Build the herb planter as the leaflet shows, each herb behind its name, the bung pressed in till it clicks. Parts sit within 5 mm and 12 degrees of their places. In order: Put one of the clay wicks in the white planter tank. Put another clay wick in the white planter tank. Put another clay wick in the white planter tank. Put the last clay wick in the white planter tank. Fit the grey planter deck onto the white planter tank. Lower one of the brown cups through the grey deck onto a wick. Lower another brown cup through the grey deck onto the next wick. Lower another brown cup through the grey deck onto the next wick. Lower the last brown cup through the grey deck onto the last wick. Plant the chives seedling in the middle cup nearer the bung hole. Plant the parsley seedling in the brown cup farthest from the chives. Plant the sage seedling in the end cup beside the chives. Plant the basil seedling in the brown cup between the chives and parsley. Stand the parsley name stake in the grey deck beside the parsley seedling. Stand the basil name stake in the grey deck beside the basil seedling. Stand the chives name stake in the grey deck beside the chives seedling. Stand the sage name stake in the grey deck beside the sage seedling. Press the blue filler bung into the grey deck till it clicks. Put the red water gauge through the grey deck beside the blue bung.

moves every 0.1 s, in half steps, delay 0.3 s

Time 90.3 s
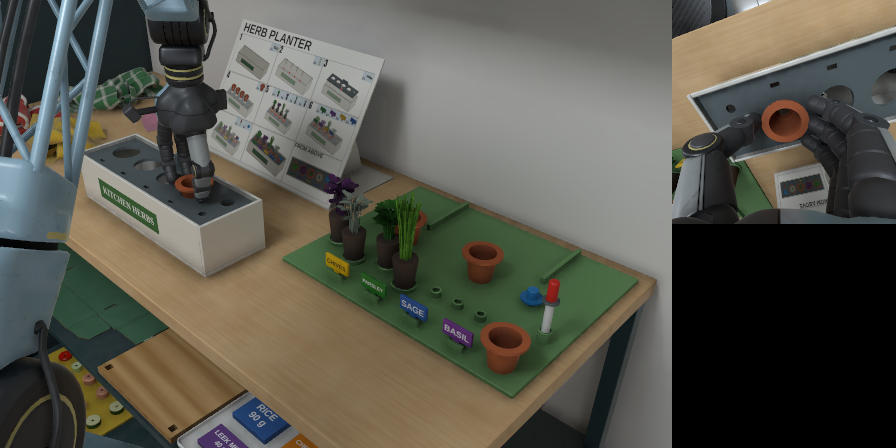C530 R438629514497600502457497590062t500458676i530537678m500543678r470537678e445496417

Rt500494500i500508500m500506500r500508500
Rm500505500
Rt500496500m500502500
Rm500499500
Rm500498500
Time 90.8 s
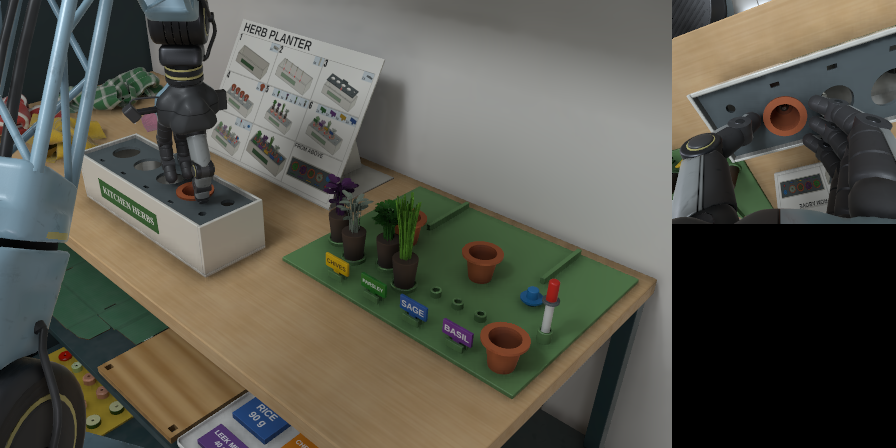C530 R438629514497600502457497590072t500453676i530544678m500548678r470544678e445496417

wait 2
R502486500
R504470500
R514450500
R530442500502498498500
R560446499502498494500
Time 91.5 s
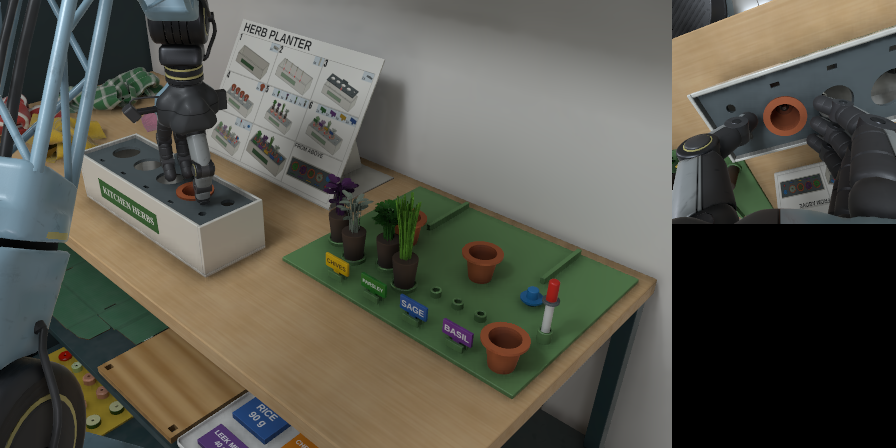C530 R438626514497600502457497590072t500452676i530546678m500547678r470546678e445495415

R584456497502498492500
R600470497502496492500
R608480499504496492500t500498500i500502500m500501499r500502500
R608486499504496492500t500497500i500503500m500502499r500503500
R608490501504496492500t500497500m500502500
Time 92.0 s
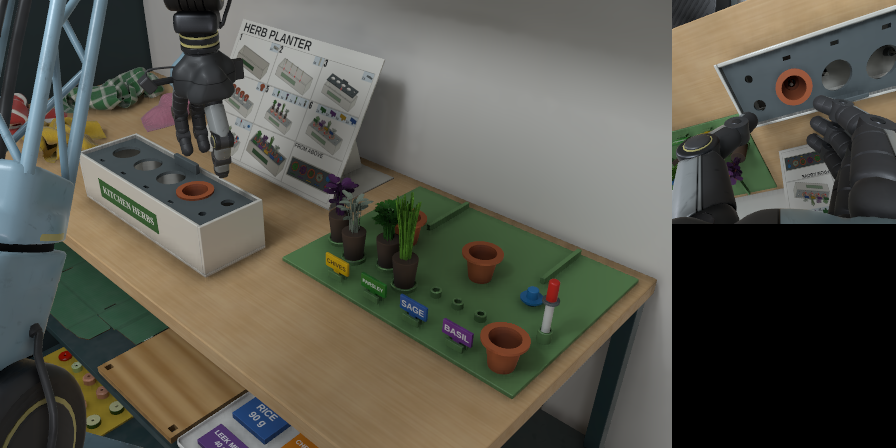C530 R455614514502600504455497589072t500452676i530546678m500547678r470546678e449491409

R608498501502496492500
R608504501502498492500
R608512503504498492500
R608518503
R606528503502500496500
